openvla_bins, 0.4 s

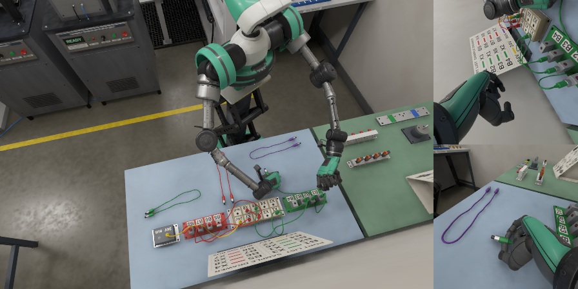R 269 162 1232, -12 -1 99, 95 -29 11, 2, tips 19 34 106, 18 58 107, 6 44 63, -10 42 56, -22 41 51. L 487 185 971, 43 90 7, 88 -44 20, 15, tips 17 -26 106, 17 -68 108, 6 -43 74, -10 -40 66, -21 -39 59. Base. Camera 2021, -3 -47 -88

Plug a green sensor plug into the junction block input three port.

127 115 104 128 128 128 0 128 123 131 127 132 131 128 129 127 128 129 128 128 129 127 128 128 128 128 128 128 39 128 128 128 128 128 128 128 128 128 128 128 128 128 128 128 128 128 128
